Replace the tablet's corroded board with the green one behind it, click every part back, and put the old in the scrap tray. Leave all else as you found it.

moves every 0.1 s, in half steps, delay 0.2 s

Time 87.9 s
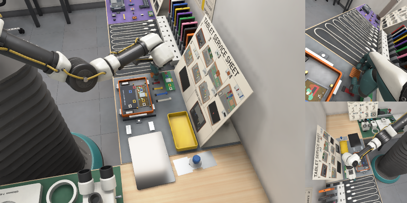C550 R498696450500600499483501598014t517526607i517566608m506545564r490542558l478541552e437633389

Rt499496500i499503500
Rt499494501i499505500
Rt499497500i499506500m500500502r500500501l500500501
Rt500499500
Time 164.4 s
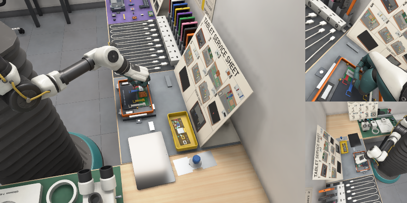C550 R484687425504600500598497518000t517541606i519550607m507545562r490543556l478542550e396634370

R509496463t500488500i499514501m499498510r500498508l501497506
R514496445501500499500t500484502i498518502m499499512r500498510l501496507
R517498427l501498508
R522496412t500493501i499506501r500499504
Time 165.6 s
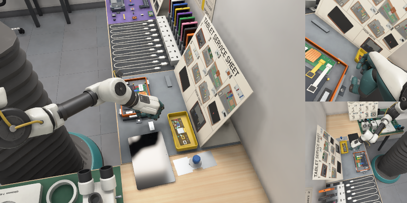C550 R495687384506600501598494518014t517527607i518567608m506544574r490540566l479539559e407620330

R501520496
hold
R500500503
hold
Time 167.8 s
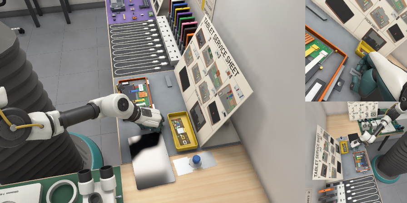C550 R496697379506600502598493520006t517530606i518560608m506544574r490540566l479539559e407621332

R499488501m500500497r500500497l501501498
R500478503m500500497r500500497l500500498
R500468506
R497454513m500500497r500500497l500500498
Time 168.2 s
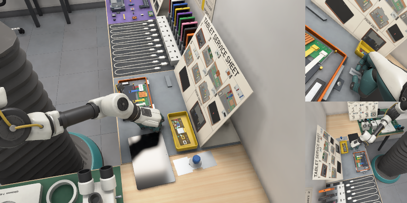C550 R496696379506600502598493520005t517531607i518560608m506544570r490540562l479540556e407621331

R490450526
R485460553499502499500
R478478576m500501498r500501499l500501499
R474490587501502499500
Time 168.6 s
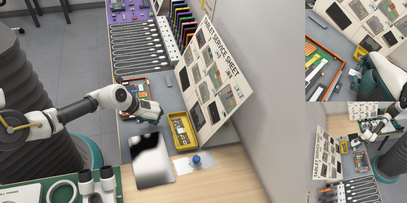C550 R495688382507600501598493520005t517531607i518560608m506544567r490540559l479540554e408619328

R474494584
R479498572m500500499r500501499l500501499
R482502559
R487508539499502499500
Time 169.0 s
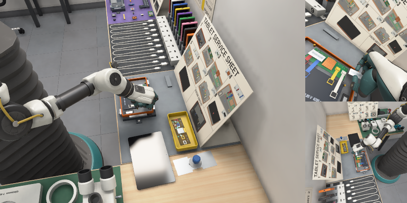C550 R490686399508600502598492518006t517531607i518560609m506545565r490541558l478541553e402627340

R492512525
R495510512
hold
R499498501
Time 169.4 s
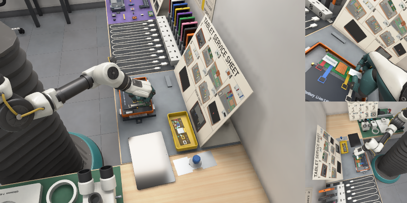C550 R488688406508600501598492518006t517531607i518560609m506545564r490541558l478541552e398631350

hold
hold
R500504500
R500512500500502500500
R500516500500504500500
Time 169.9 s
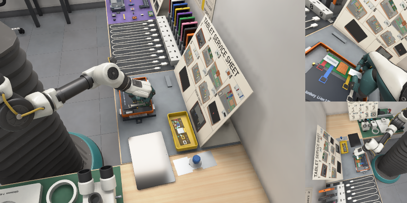C550 R488689406508600501598492518006t517531607i518560609m506545564r490541558l478541552e398631351

R500512500500504500500i500496498r500501500
R499506501t500501499i500499499
Rt500499500i500501500r500499500
Rt500496501i500503500r500499500
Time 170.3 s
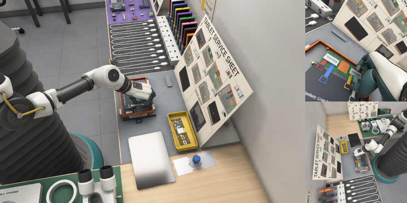C550 R488691406508600501598492515006t517532607i518560609m506545564r490542558l478541552e398631352

Rt500494501i500505500
hold
R499500501500500500500t500499500i499505501
Ri499504501
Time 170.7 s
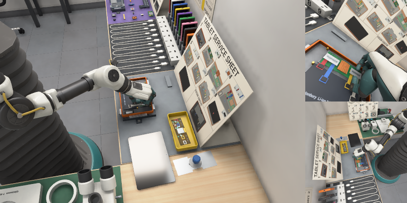C550 R488692406508600501598492515011t517527607i518562608m506545564r490541558l478541552e398631352

R500500500
R500492500i500503501
R500482500t500506499i500496500m500499510r500499508l501498508
R500480500499498504500
R499484501499494510500
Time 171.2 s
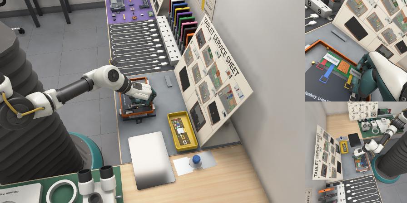C550 R488691406508600502598492515013t517527607i517566608m506545564r490541558l478541552e398631352

R499490501i501495500l500500502
Ri501495500
Rt500501500i501495500
Rt500502500i500495500
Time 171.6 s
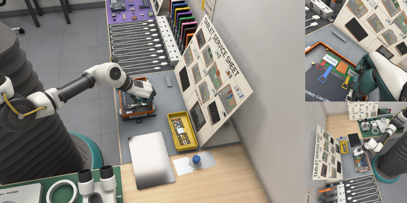C550 R488689406504600501598496518004t517533606i518561608m506543574r491540565l479539560e400630350

Rt500503500i500495500
Rt500504500i500495500
hold
R499500501t500503500
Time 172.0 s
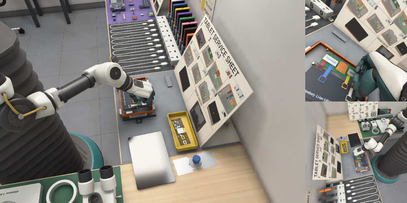C550 R488689406504600501598496518000t517535606i519555608m506543574r491540566l479539560e400630350

R499502501t500504500
R499504501
Rt500505500
R499502501t501502498i501497498m500500499l500500499
